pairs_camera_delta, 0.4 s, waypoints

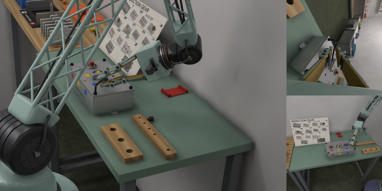R -139 -59 1696, -88 30 37, -41 -88 -24, 17. Base. Camera 869, 5 -89 -46

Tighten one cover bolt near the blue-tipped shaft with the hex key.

position x=-1 y=+0 z=+0 rotation rx=-0.8 ry=-0.2 rz=-1.8 grip=+1 | base forward=+0 left=+0 turn_left=+0.0
